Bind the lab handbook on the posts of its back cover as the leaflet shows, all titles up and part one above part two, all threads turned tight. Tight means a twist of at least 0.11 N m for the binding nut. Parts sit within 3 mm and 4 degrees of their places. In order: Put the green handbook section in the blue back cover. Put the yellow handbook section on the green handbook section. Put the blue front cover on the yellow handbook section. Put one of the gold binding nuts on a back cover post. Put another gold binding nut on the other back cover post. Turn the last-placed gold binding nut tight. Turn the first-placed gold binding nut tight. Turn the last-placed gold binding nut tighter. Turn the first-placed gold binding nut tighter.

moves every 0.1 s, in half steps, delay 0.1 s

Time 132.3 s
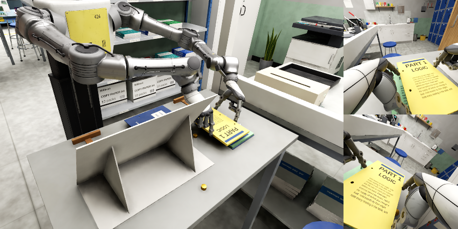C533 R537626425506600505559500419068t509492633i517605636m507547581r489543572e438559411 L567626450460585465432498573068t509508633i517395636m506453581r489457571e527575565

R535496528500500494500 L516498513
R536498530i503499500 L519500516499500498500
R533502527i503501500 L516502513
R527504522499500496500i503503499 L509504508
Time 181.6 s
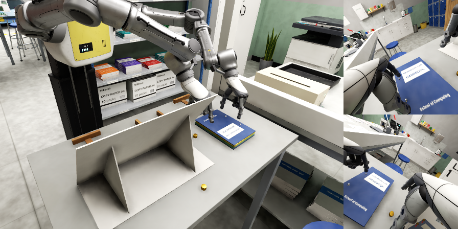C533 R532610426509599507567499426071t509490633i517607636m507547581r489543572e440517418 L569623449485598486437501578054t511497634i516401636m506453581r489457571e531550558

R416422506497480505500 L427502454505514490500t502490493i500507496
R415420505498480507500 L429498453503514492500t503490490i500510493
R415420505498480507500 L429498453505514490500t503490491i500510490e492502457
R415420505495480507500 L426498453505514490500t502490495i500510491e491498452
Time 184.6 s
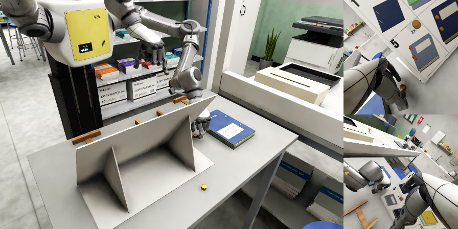C533 R487568428500600500590500456071t509490633i517607636m507547581r489543572e392483402 L532637424501600497459503591016t516472622i517426624m507453580r489457572e525561535

L500512503
hold
L497500503
Lt500499500i500502500
Lt501496500i501505500
hold
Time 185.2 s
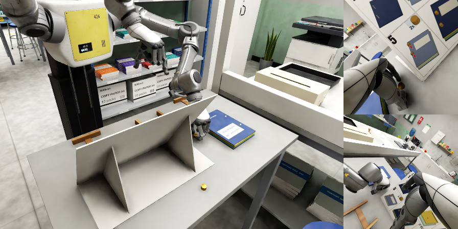C533 R487568428500600500590500456071t509490633i517607636m507547581r489543572e392483402 L532639424501600497459504591016t516472622i517427624m507453580r489457572e524563535

Lt501496500i501505500
Lt500496500i500505500
Lt501496500i500505500
Lt500496500i500505500
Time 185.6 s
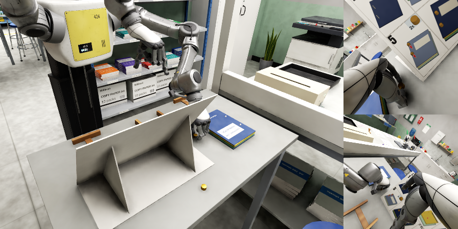C533 R487568428500600500590500456071t509490633i517607636m507547581r489543572e392484402 L532639424501600496459504591009t517467622i518432624m507453580r489457572e524563535

Lt501496500i501505500
Lt500499500i500502499r500500499
Lt500496498i501505497m500500498r500500498
Lt500493497i501508496m500500496r500500497
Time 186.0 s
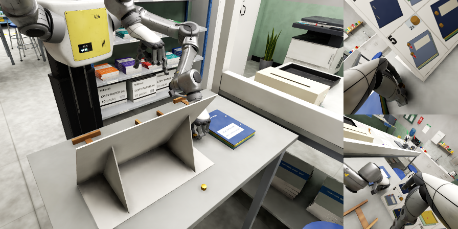C533 R487568428500600500590500456071t509490633i517607636m507547581r489543572e392484402 L532639424501600496459504591005t517465622i518434624m507453580r489456571e524563535

L498500501t500493498i501507497r500500497
Lt500493498m500500497r500500497
Lt500493499m500500497r500500497
Lt500493498m500500497r500500497
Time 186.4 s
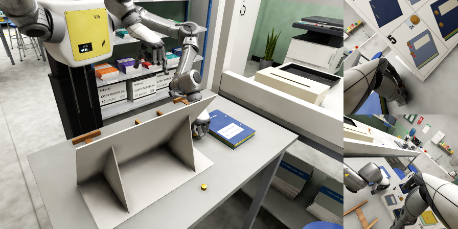C533 R487568428500600500590500456071t509490633i517607636m507547581r489543572e392484402 L532639424501600497459504591004t517464622i519435623m507453575r489456567e524563535

Lt500493498m500500497r500500497
Lt500493498m500500497r500499497
hold
Lt500493498m500500497r500499497
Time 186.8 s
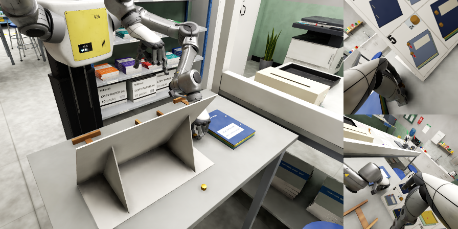C533 R487568428500600500590500456071t509490633i517607636m507547581r489543572e392484402 L532639424501600497459504591004t517464622i519435623m507453572r489456563e524563535

L498490501
L498472501t500493498m500499497r500499498
L501446504
L506424508
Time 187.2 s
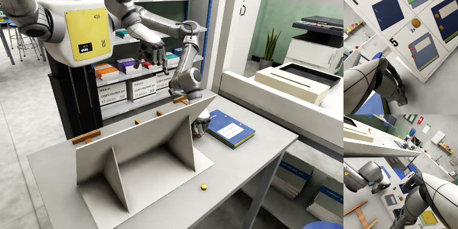C533 R487568428500600500590500456071t509490633i517607636m507547581r489543572e392484402 L532636424501600496459504591004t517464622i519435623m507452569r489455561e525561535

L525426523t500493498m500499499r500499499e513440518
L553450547
L577476569
L586492576500500500500
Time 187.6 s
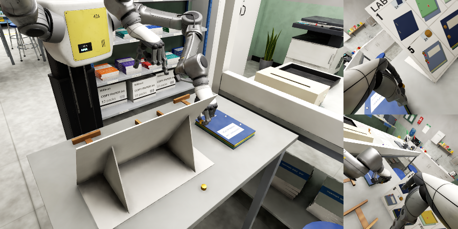C533 R486568428500600500590500456071t509490633i517607636m507547581r489543572e392483402 L539624430501600496459504591005t517464622i519435623m507451568r489454560e528551540

L586498576
L585498575e509478548
L581502570
L573510564
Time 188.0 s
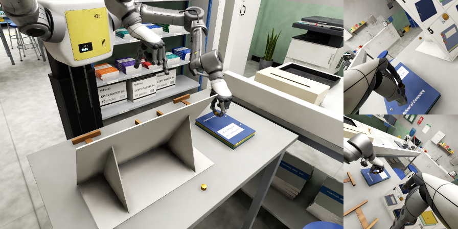C533 R487568428500600500590500456071t509490633i517607636m507547581r489543572e392483402 L557623446501600496459504591005t517464622i519435623m507451567r489454560e530547553

L557518551
L540518537
L522514523502500499500
hold
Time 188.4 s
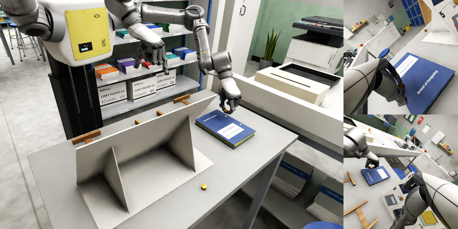C533 R487568428500600500590500456071t509490633i517607636m507547581r489543572e392483402 L569627455501600496459504591005t517464622i519435623m507451567r489454560e531546559

L498498501
hold
hold
hold
hold
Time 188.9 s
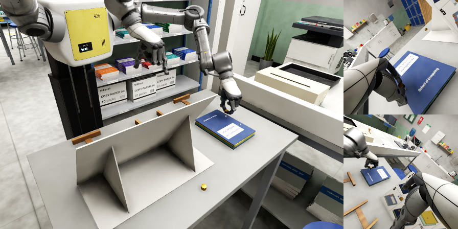C533 R487568428500600500590500456071t509490633i517607636m507547581r489543572e392483402 L569627456501600497460504591005t517464622i519435623m507451567r489454560e531547560

L497498500
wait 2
L496498501
hold
L497500500
L497504500
L497510500
L498512501
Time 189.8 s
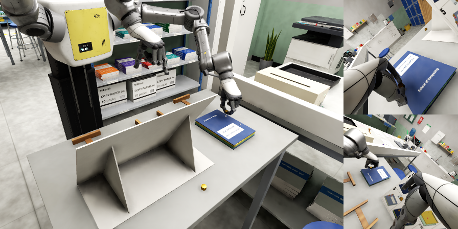C533 R487568428500600500590500456071t509490633i517607636m507547581r489543572e392483402 L569628455501600497460504591005t517464622i519435623m507451567r489454560e531547559

L498512501
L496510501
L496508501
L496506501
